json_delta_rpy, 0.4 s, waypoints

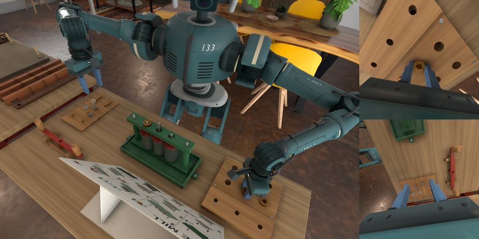R 308 -308 1026, 0 0 -100, 99 -16 0, 51. L 370 327 834, 1 0 -100, -94 -35 -1, 29. Base. Camera 740 201 1475, -66 -24 -72, -38 92 5

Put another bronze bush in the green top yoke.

{"right": {"position": {"x": -0.1, "y": 0.0, "z": 0.0}}, "left": {"position": {"x": 0.0, "y": 0.0, "z": 13.0}, "rotation": {"roll": 0.0, "pitch": -0.1, "yaw": 0.0}, "grip": 0.00}, "base": {"forward": -0.2, "left": 0.0, "turn_left": 0.0}}
